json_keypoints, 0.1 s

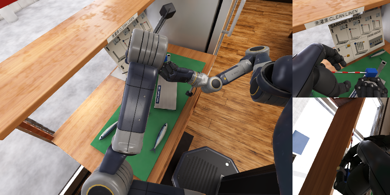R 484 -191 264, 90 -35 26, 28 92 28, 0, tips 18 34 106, 19 55 109, 7 45 63, -10 43 56, -22 42 51. L 487 -105 356, -8 -53 -85, -98 17 -2, 31, tips 15 -24 124, 24 -70 125, 6 -70 125, -10 -40 66, -22 -39 60. Base. Camera 262 224 695, 36 -43 -83, -85 -51 -10
{"right": {"points": [376.0, -148.3, 232.5, 481.1, -199.9, 260.9, 486.7, -181.3, 266.5], "thumb": [17.9, 34.5, 106.2], "index": [18.8, 54.7, 109.0], "middle": [6.7, 44.6, 63.1], "ring": [-9.9, 42.9, 55.5], "little": [-22.0, 42.1, 51.0]}, "left": {"points": [496.7, -41.7, 457.6, 462.1, -100.6, 355.6, 512.6, -109.4, 356.5], "thumb": [15.3, -23.7, 124.2], "index": [23.6, -70.2, 125.3], "middle": [5.8, -69.7, 125.3], "ring": [-9.9, -40.1, 66.0], "little": [-21.6, -39.1, 59.8]}, "base": [0.0, 0.0, 0.000]}

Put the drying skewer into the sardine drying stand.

{"right": {"points": [383.0, -121.4, 235.6, 488.1, -159.0, 280.8, 491.5, -139.5, 284.6], "thumb": [19.3, 50.3, 97.6], "index": [22.5, 36.9, 95.9], "middle": [6.7, 44.7, 63.1], "ring": [-10.0, 42.6, 55.5], "little": [-21.6, 42.2, 51.1]}, "left": {"points": [496.7, -41.2, 457.4, 462.2, -100.1, 355.4, 512.6, -108.9, 356.3], "thumb": [15.1, -22.7, 124.4], "middle": [5.8, -69.9, 125.4], "ring": [-10.2, -40.2, 66.6], "little": [-21.2, -38.9, 60.4]}, "base": [-0.2, -0.1, 0.000]}
